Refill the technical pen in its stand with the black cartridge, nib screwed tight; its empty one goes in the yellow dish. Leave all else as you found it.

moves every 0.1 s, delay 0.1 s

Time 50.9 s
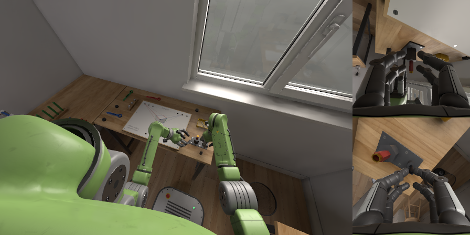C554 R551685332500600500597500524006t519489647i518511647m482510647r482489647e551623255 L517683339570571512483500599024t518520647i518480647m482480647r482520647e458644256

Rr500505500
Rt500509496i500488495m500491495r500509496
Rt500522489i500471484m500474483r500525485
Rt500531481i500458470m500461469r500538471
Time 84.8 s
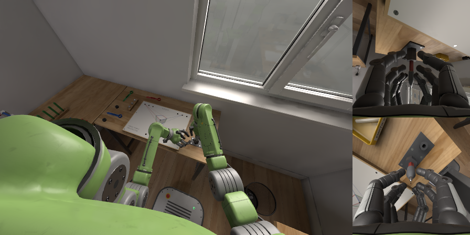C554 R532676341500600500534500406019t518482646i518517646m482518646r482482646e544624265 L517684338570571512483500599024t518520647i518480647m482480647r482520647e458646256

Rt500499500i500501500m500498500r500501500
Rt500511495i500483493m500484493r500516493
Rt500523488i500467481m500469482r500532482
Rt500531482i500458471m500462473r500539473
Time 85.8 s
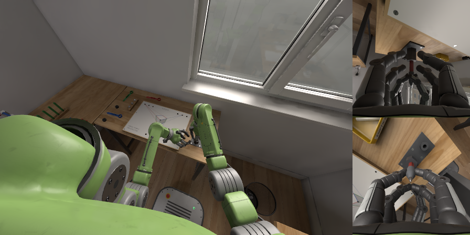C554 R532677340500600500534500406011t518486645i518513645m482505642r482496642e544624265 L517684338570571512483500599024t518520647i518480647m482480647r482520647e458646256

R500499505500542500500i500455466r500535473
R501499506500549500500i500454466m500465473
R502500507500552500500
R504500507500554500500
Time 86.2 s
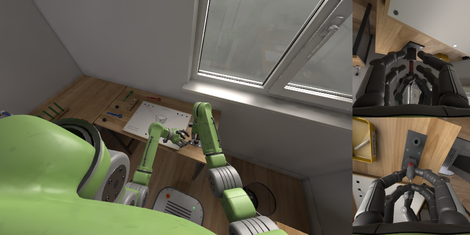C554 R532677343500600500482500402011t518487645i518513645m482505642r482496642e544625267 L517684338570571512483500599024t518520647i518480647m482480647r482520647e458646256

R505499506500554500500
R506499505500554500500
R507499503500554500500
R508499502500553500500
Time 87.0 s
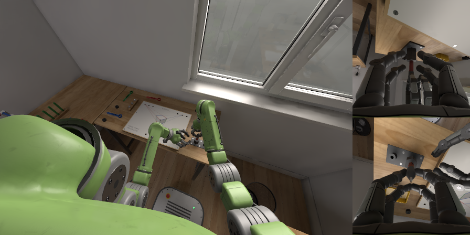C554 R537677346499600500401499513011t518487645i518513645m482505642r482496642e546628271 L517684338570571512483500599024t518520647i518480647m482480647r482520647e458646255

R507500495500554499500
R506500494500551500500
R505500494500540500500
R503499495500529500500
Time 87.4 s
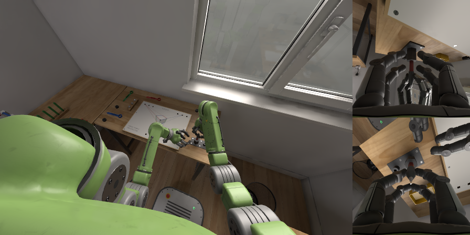C554 R540677345500600500437500578011t518487645i518513645m482505642r482496642e547630270 L517684338570571512483500599024t518520647i518480647m482480647r482520647e458646256

R502499496500523500500
R502500496500521500500
R501500496500521500500
R501500496500521500500
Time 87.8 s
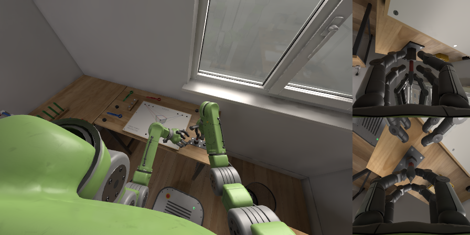C554 R541677343500600500469500595011t518487645i518513645m482505642r482496642e547632268 L517684338570571512483500599024t518520647i518480647m482480647r482520647e458646256

R501500496500521500500
R501500496500521500500
R501500496500521500500
R500500496500519500500
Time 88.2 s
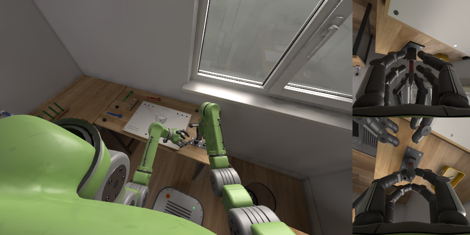C554 R541677342500600500499500600011t517487645i518513645m482505642r482496642e547633268 L517684339570571512483500599024t518520647i518480647m482480647r482520647e458646256

R501500497500513500500
hold
hold
hold
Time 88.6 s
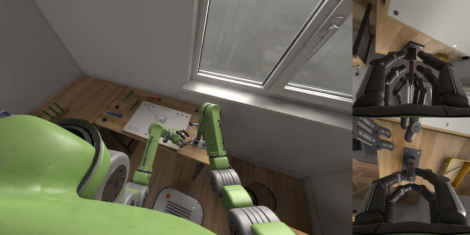C554 R541677341500600500517500598011t516487645i518513645m482505642r482496642e547633267 L517684339570571512483500599024t518520647i518480647m482480647r482520647e458646256

R499499499t502525486i499463477m500472481r500528481 L499500499t500502500i500498500m500498500r500502500
Rt500509496i500486494m500489495r500511495 L496498499t500508500i500492500m500492500r500508500
R499498499t499500500i500500501m500500501r500500501 L490493497t500513500i500487500m500487500r500513500
R499496499t499499500i500501500m500501500r500499500 L483485496t500515500i500484500m500484500r500516500
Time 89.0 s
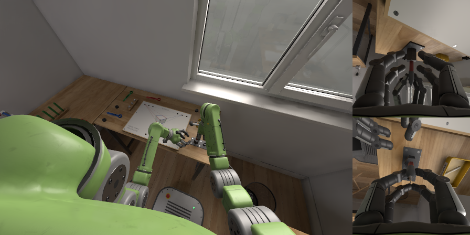C554 R541677341500600500518500598011t517486645i518513645m482505642r482495642e547633267 L517684338570571512483500599029t518523647i518478647m482478647r482522647e458646255

R499489499t500499500i500501500m500501499r500499499 L477480495
R499480499t500499499i500501499m500501499r500499499 L476477495
R500466499t501495500i500505500m500507501r500493501 L481482496
R502458496t501486501i500512500m500516503r500483503 L489489498
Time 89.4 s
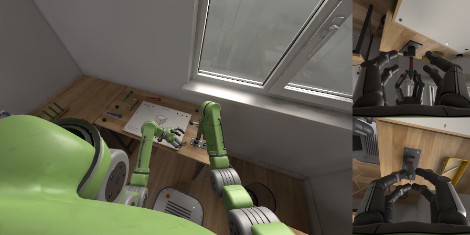C554 R541673341500600500518500598017t516483645i518516646m482508642r482493643e547632267 L509677337570571512483500599058t518537647i518463647m482463647r482537647e458645253

R511464484t502482501i500517500m500523503r500477503 L496496499
R519476471500500500500t501484501i500517501m500523503r500477503
R522488466r500484501
R520495470i500506500
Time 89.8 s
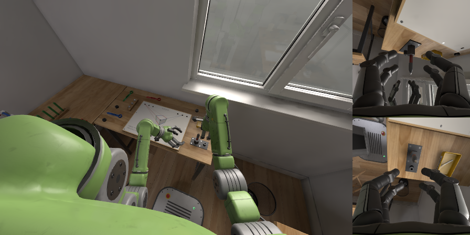C554 R545659335500600501518500598050t518466646i518532646m482529646r482471646e549625263 L506674336570571512483500599059t518538647i518462647m482462647r482538647e459644253

R514499480m500504500
R507500489
R503501495r500499500
hold
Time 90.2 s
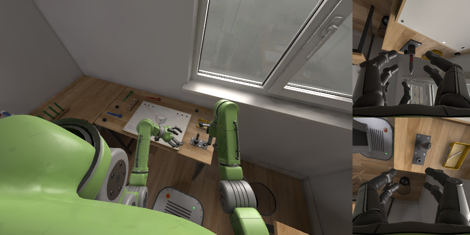C554 R550658327499600501518499598060t518462647i518537646m482537647r482463646e551624256 L506674337570571512483500599059t518538647i518462647m482462647r482538647e458644254

hold
L500499498
hold
hold
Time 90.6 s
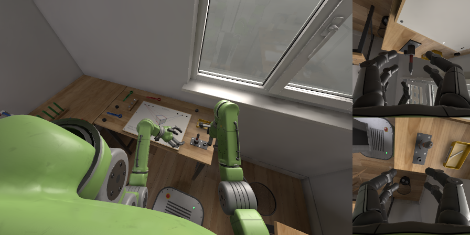C554 R551658327500600500518500598060t518462647i518538646m482538647r482462646e551623255 L506674337570571512483500599059t518538647i518462647m482462647r482538647e458644253

hold
hold
hold
R500499499
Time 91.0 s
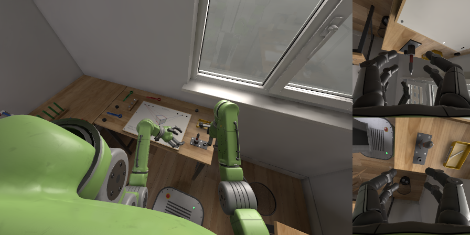C554 R551658327500600500518500598060t518462647i518538646m482538647r482462646e551623255 L506674337570571512483500599059t518538647i518462647m482462647r482538647e458644253

hold
hold
hold
hold
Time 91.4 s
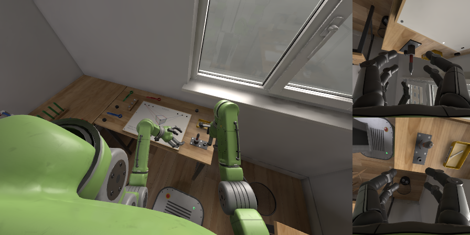C554 R551658327500600500518500598060t518462647i518538646m482538647r482462646e551623255 L506674337570571512483500599059t518538647i518462647m482462647r482538647e458644253

done
